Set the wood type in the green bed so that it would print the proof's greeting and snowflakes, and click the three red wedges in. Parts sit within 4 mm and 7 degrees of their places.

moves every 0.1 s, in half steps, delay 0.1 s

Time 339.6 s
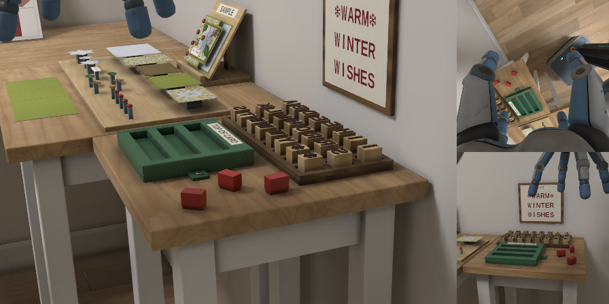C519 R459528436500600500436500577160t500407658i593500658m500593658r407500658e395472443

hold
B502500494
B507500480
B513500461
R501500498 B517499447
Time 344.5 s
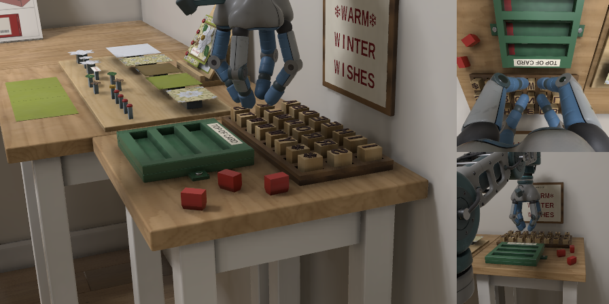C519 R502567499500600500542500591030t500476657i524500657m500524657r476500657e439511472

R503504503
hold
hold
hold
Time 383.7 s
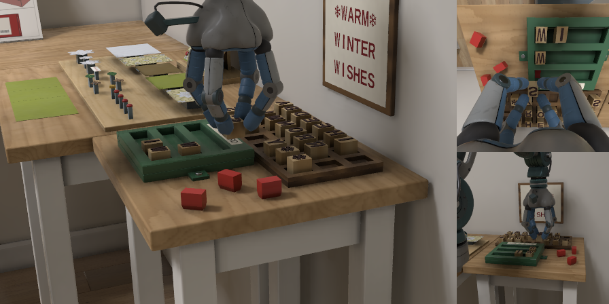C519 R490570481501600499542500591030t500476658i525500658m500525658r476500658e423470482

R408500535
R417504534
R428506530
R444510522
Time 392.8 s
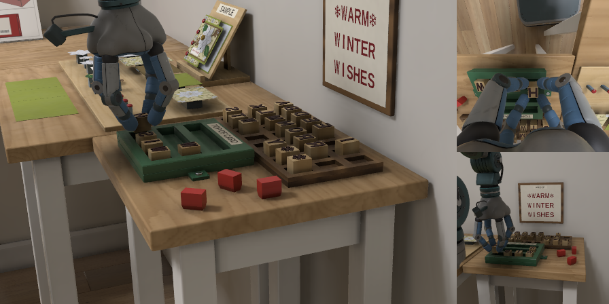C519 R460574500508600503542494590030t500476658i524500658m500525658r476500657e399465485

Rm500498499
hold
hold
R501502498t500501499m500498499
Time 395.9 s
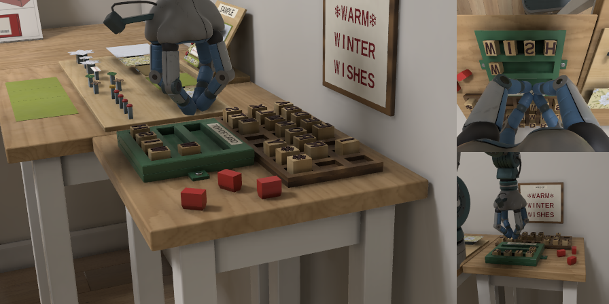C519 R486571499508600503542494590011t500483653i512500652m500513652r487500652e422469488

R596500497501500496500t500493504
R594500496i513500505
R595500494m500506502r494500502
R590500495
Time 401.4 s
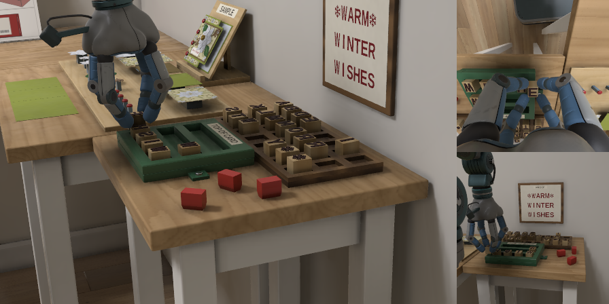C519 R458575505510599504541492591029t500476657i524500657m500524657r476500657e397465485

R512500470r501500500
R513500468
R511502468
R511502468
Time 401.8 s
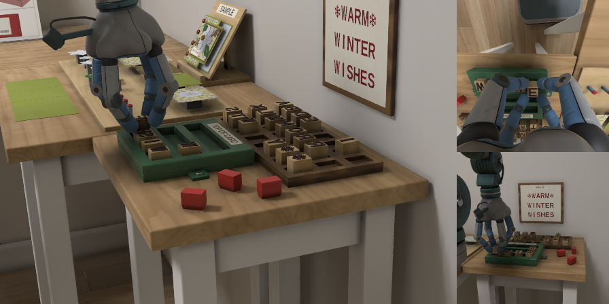C519 R460575498510599504540492591029t500476657i524500657m500524657r476500658e398465483

R513500468m500499500
R511500476
R504502486t500501500
R501500496
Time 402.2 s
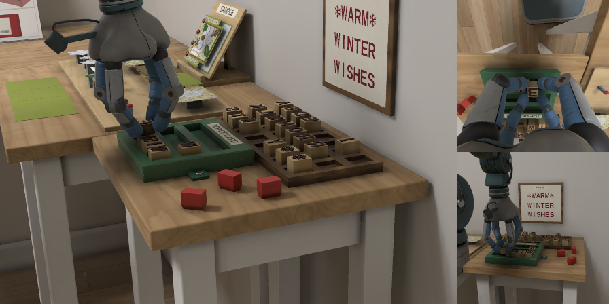C519 R462575493510599504540492591030t500476657i524500657m500525658r475500658e400465482

R499500502
R496500514r502500499
R491500525
R492502523
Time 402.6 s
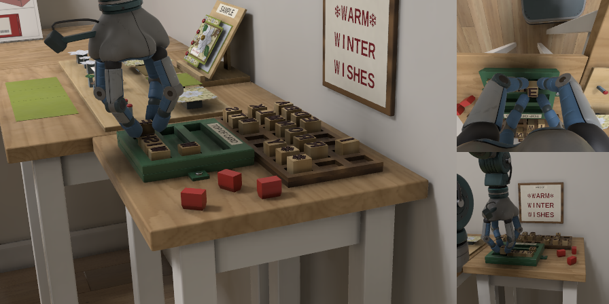C519 R461574495510599504540493591030t500476658i524500657m500524658r476500658e399465482

R495508511
R499510504m500498499
R500510500m500498499
R502510499t500498501
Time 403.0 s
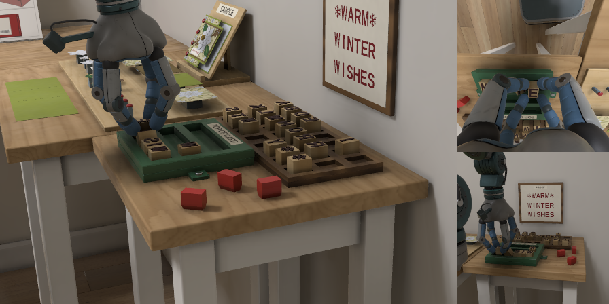C519 R460576497510599504540493591027t500479656i524500657m500525658r476500657e399465483

R502510499
Rt500495502m500498499
hold
hold
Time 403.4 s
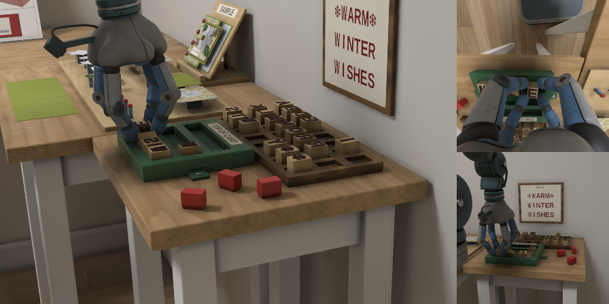C519 R461577497510599504540493591030t500475658i524500657m500524657r475500658e400465483

hold
R501498498
R501496498
R501496498t500501500
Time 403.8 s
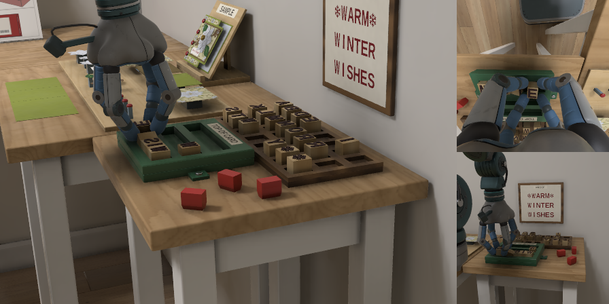C519 R461576497510599504540492591030t500475658i524500657m500524657r475500658e400465483

R500496500
R501494498r503500499
hold
R503496497t500501499m500499500
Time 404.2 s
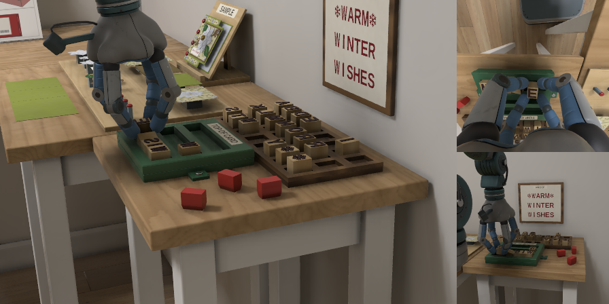C519 R461575497510599504540492591030t500475658i524500657m500524657r475500658e399465483

R503496497m500499500
R502498494m500500501
Rm500500499
R501500498m500500499
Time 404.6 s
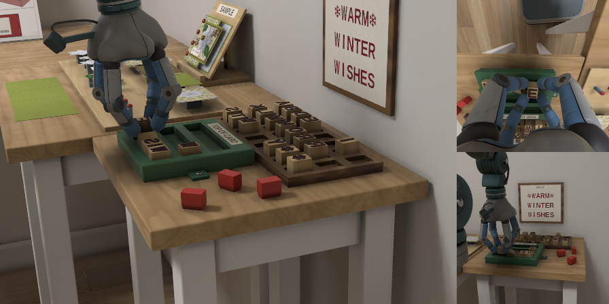C519 R461575496510599504540492591029t500476657i524500657m500524658r475500658e399465483

hold
hold
R503500497m500500501
R503500495
R504500493
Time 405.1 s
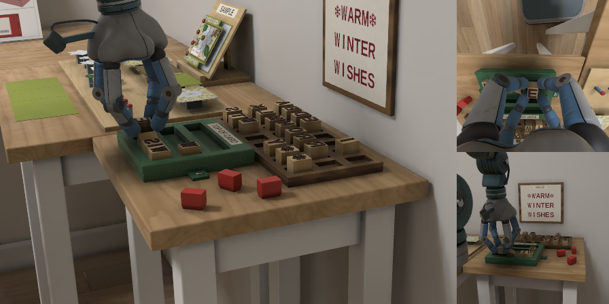C519 R461575495510599504540492591029t500476657i524500657m500525657r475500658e399465482

R504500493r504500499
R505500491t500499501
R506500491t500498501m500499499
R507500489t500497502r503500499
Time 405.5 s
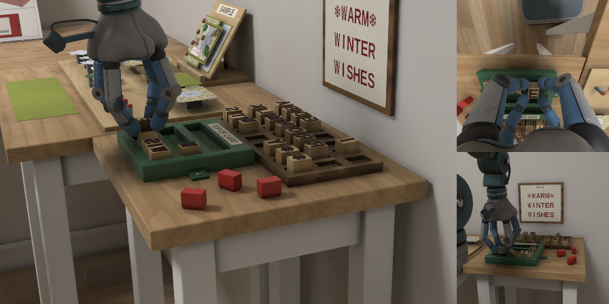C519 R461575495509599504540492591028t500479656i524500657m500525658r476500658e399465482

R505502491t500496502i499500499r501500499
R506502491t500495502i501500500r498500500
R506502491t500493503i502500501r497500501
R506502491
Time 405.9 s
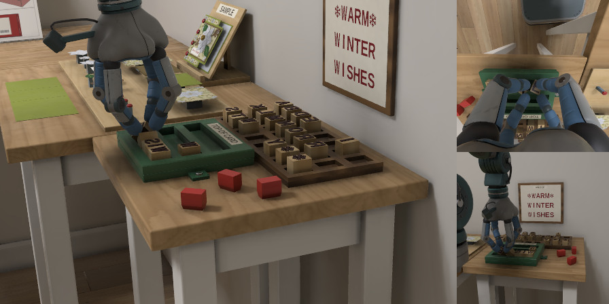C519 R462574494509599504540493591025t500480656i523500657m500524657r478500657e399465482

R506502493t500492503
R503500495t500491503
R503500497
R499498502t500500499
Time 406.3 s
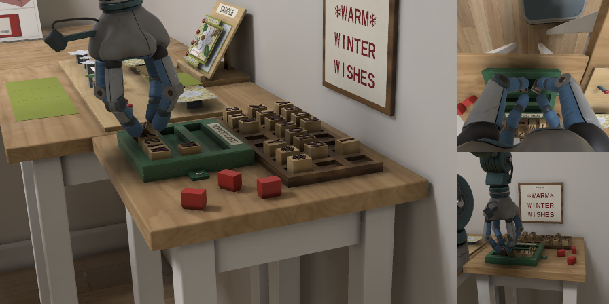C519 R462574493510599504541493591033t500472659i524500658m500524657r476500658e399465481

R496496507t500504499
R495498511
R494500515t500503499
R494500515
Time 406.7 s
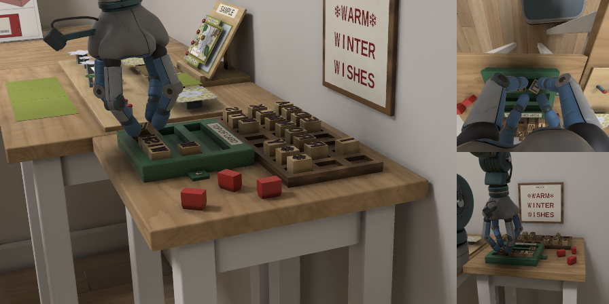C519 R462574494510599504541492591030t500475658i524500658m500524657r476500658e398465482

R494500513
R497502510
hold
R499502502
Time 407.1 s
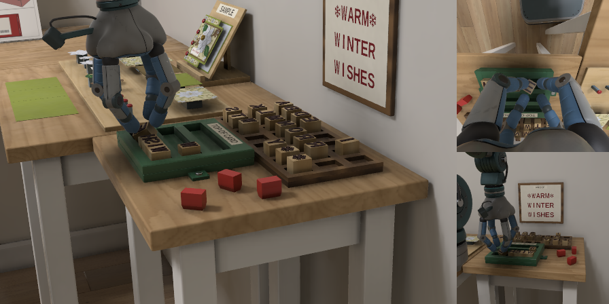C519 R461574497510599504540492591029t500476657i524500658m500524657r476500658e398465483

hold
hold
hold
R500500500498502506500t500495500i505500500m500505500r495500500
R499500502495502511500
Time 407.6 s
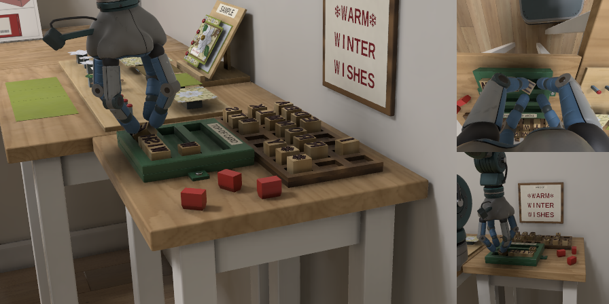C519 R461574497508600503541493591031t500475657i525500658m500525657r475500658e399465483

R501502502494502513500i504500500r496500500
R504504501495500511500
R502506499498500508500
R501510498
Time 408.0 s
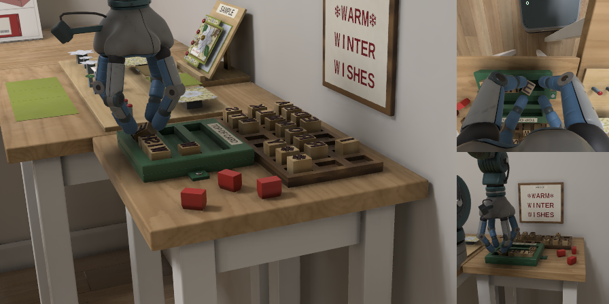C519 R461575497500600500542500591039t500471657i528500658m500529657r471500658e405466485

R501510498
R500510500
R499508502
R499504504
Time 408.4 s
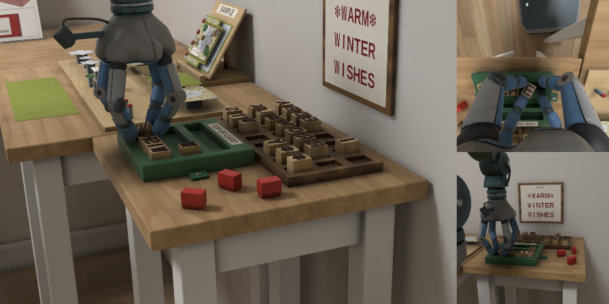C519 R461577497500600500542500591039t500471657i528500658m500529657r471500658e406466486

R498502506
R498500508
R497500510500502500500
R497500510500504500500
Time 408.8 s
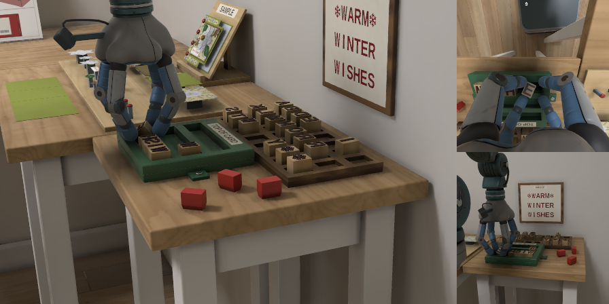C519 R460577499500600500542500591039t500471657i528500658m500529657r471500658e406466486

R500500508500504500500
R501500504500504500500
R499500502
hold
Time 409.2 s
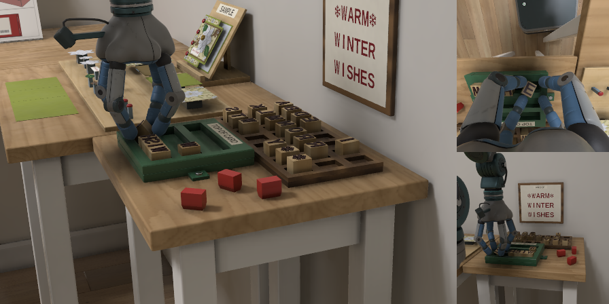C519 R460577500500600500545500589039t500471657i528500658m500529657r471500658e406466487

hold
hold
R503500497500512500500
R505498495500522500500
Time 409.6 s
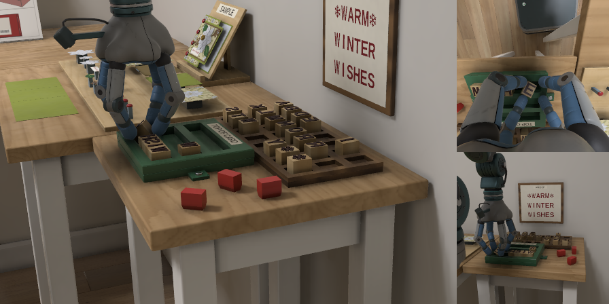C519 R460577500500600500548500588039t500471657i528500658m500529657r471500658e407466487

R506498493500526500500
R505500495500528500500
R502500499500534500500
R497500503500542500500
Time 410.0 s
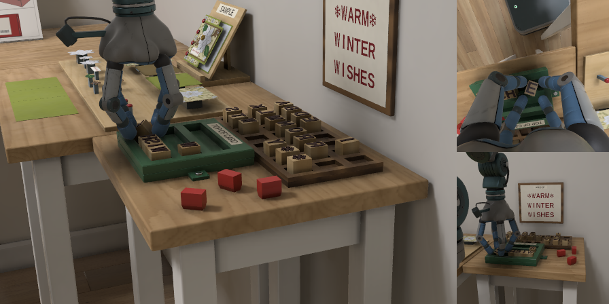C519 R462577499500600500566500575039t500471657i528500658m500529657r471500658e407466488

R494502507500546500500
R494502507500546500500
R494500507500546500500
R495500505500550500500
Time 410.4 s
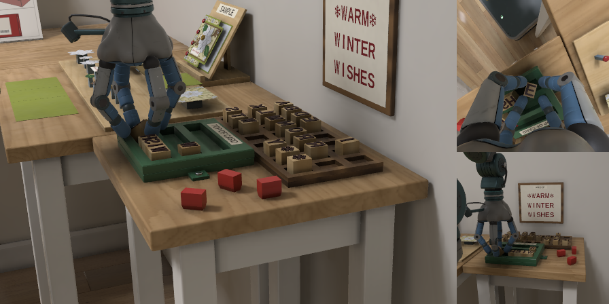C519 R460577500500600500588500548039t500471657i528500658m500529657r471500658e406466490

R497500505500550500500
R497500503500550500500
R497500497500550500500
R496500491500548500500
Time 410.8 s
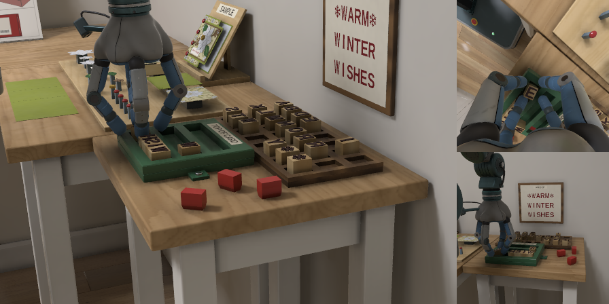C519 R459577501500600500599500511039t500471657i528500658m500529657r471500658e405466493

R497500489500548500500
R499500489500544500500
R500500494500526500500
hold
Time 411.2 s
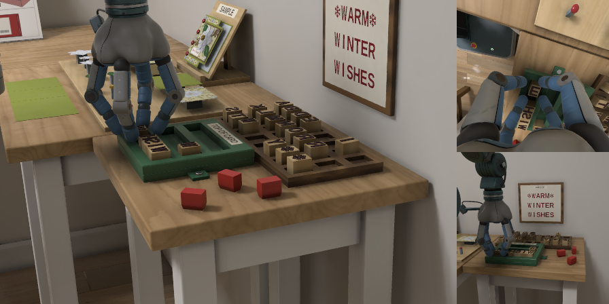C519 R459577498500600500598500481039t500471657i528500658m500529657r471500658e404466494

R501500498500502500500
hold
R500500500
hold
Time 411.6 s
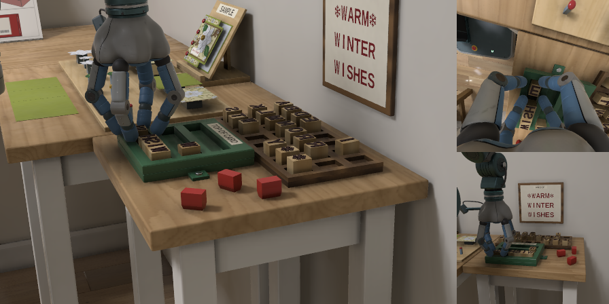C519 R459577498500600500598500480039t500471657i528500658m500529657r471500658e404466494

hold
R501500502500512500500
R505500503500524500500
R505500503500534500500
R501500502500536500500
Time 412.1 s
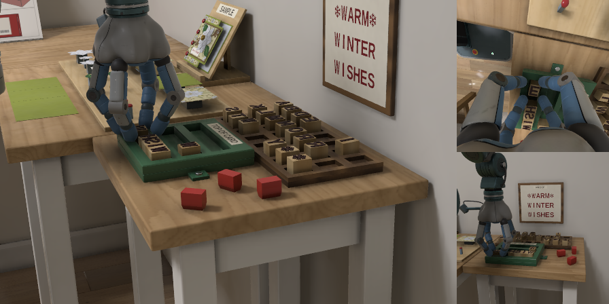C519 R460577499500600500595500469039t500471657i528500658m500529657r471500658e405466495

R499500502500524500500
R500500500t500504500i496500500m500496500r504500500
hold
Rt500504500i496500500m500496500r504500500
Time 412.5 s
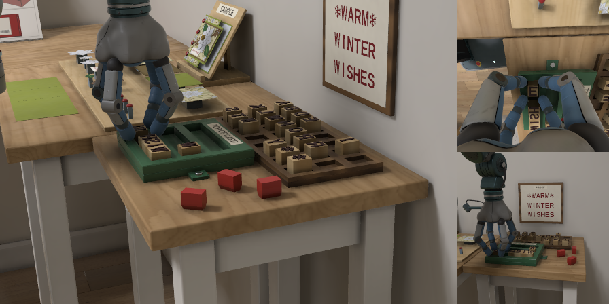C519 R460577499500600500589500455036t500473657i527500658m500528657r473500658e405466496

Ri496500499m500497500r504500499
Rt500504499i493500498m500494498r507500498
hold
Rm500495498r506500498
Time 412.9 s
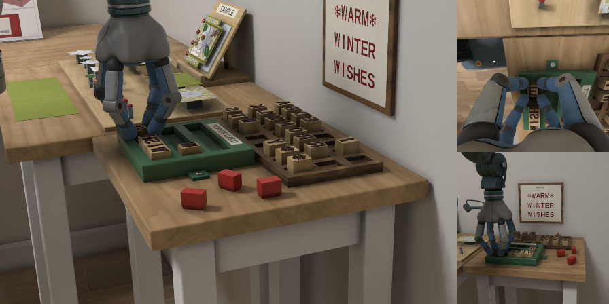C519 R460577499500600500590500455029t500476657i524500657m500524657r476500657e405466496

Ri494500498
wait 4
R500498500
R500496500
R500494500
R500490500
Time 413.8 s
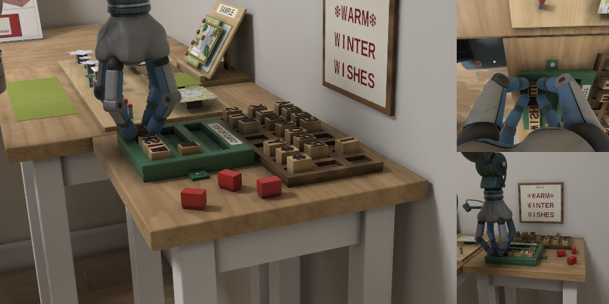C519 R460577499500600500590500456028t500476657i523500657m500524657r477500657e404466496

R500488500
R500488500
R500490500
R500492500
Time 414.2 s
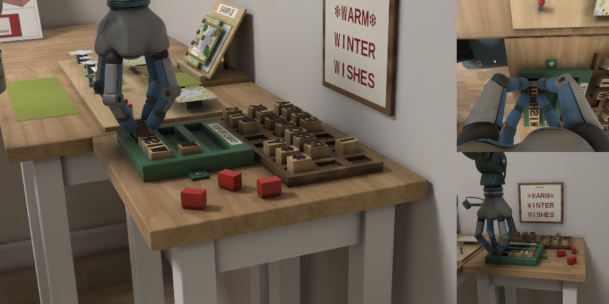C519 R460574499500600500590500456028t500476657i523500657m500524657r477500657e402465496

hold
hold
hold
hold
R500500500500482500500
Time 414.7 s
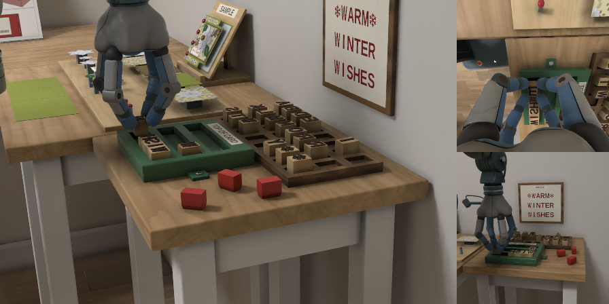C519 R460574499500600500590500456028t500476657i523500657m500524657r477500657e402465496

R501500498500462500500
R501500496500436500500
R503500497500414500500
R503500497500400500500
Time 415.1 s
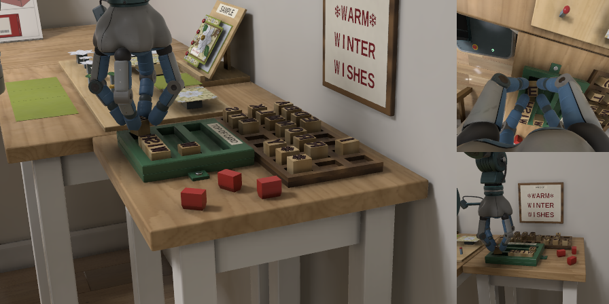C519 R460574499500600500600500500028t500476657i523500657m500524657r477500657e402465493

R503500495500396500500
R502500494500396500500
R501500496500400500500
R501500496500416500500
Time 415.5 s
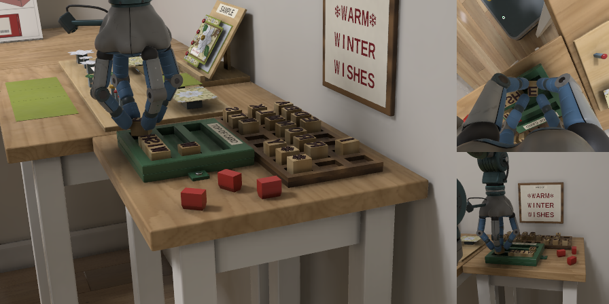C519 R461574498500600500572500570028t500476657i523500657m500524657r477500657e403466488

R503500497500436500500
R502500499500458500500
R500500500500478500500
R500500500500490500500
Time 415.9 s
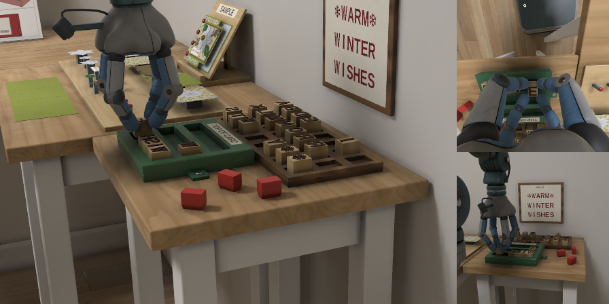C519 R461574497500600500544500590028t500476657i523500657m500524657r477500657e404466486

R500500500
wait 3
R500502500
R500506500
R500512500
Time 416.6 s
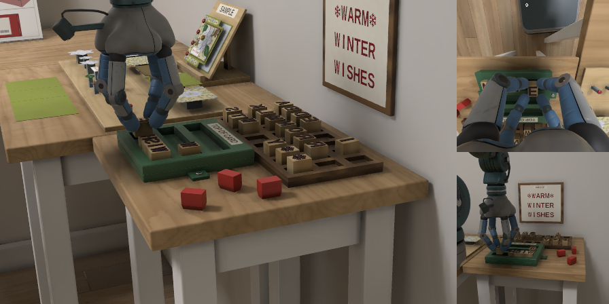C519 R461574497500600500543500591028t500476657i523500657m500524657r477500657e405466486

R500514500
R500512500
R500508500
hold
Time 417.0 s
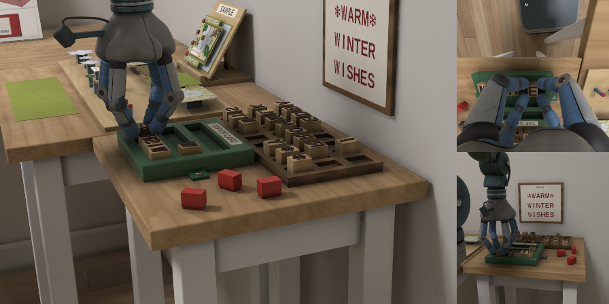C519 R461577497500600500543500590028t500476657i523500658m500524657r477500657e406466486

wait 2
Rt500501500i497500499m500498500r503500499
Rt500499500i501500500m500499500r501500500
Rt500498500i502500500m500502500r498500500
Rt500497500i502500500m500503500r497500500
Rt500498500
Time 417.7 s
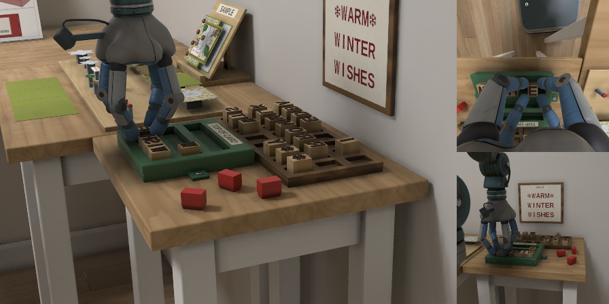C519 R461577497500600500543500590031t500475657i525500658m500525657r475500658e406466486

Rt500499500i502500500m500501500r498500500
Rm500501500
Rr499500500
hold
Rt500499500
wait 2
R500486500
R502474501
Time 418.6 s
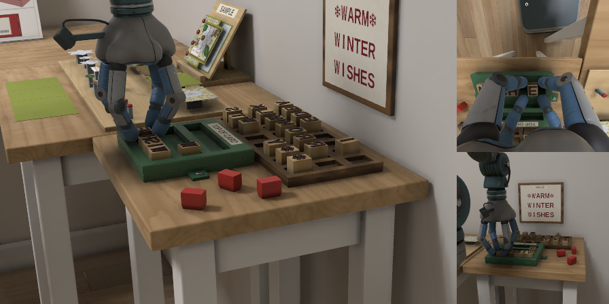C519 R461577497500600500543500590036t500472657i527500658m500527657r473500658e406466486

R509472506
R519478515t500503500i497500500m500497500r503500500
R534486528t500507497i487500495m500489496r512500495
R547492540t500503500i497500500m500498500r503500500
